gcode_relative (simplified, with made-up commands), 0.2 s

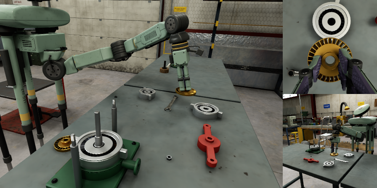R 909 -42 116, 27 -1 -96, -6 -100 -1, 30. Base. Camera 925 -781 359, -25 89 -38, 96 29 4

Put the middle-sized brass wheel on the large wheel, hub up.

G91 G1 X-17.7 Y-39.2 Z14.2 A-0.1 B0.2 C-0.8 S0.0
